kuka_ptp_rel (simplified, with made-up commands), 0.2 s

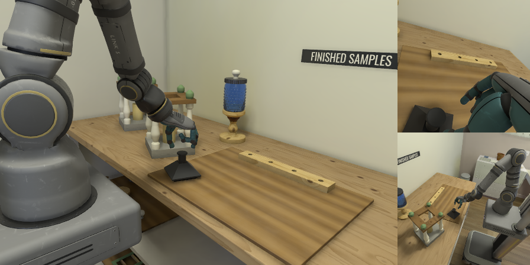R joints 19 11 46 142 81 -32 -20, 417 104 931, 22 26 -94, 77 -63 0, 28, tips 12 11 104, 13 67 105, 5 37 62. Torso joints 578. Base. Camera -38 -480 1199, 63 72 -30, 76 -65 2

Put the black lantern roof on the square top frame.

PTP_REL {A1 -1.70, A2 9.42, A3 -0.45, A4 -2.92, A5 -6.42, A6 -6.43, A7 4.07}
GRIP(27.9)
